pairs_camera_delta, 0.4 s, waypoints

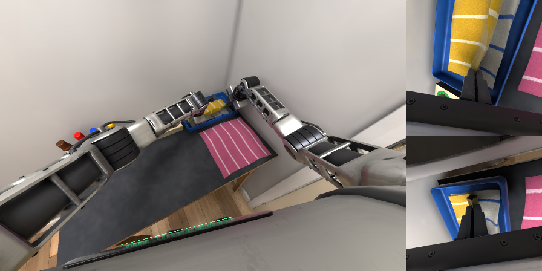R 136 -168 731, -21 13 97, 38 92 -4, 2. L -45 -95 680, -13 10 99, 39 92 -4, 2. Base. Head -12 55. Camera 1313, 0 -57 -82

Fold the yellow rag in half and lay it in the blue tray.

R: position x=+6 y=+14 z=+1 rotation rx=-1.3 ry=+0.4 rz=-0.2 grip=-2 | L: position x=+5 y=+14 z=+2 rotation rx=-1.4 ry=+0.0 rz=-0.2 grip=-2 | base forward=+0 left=+0 turn_left=+0.0 | head pan=-0.1 tilt=+0.0
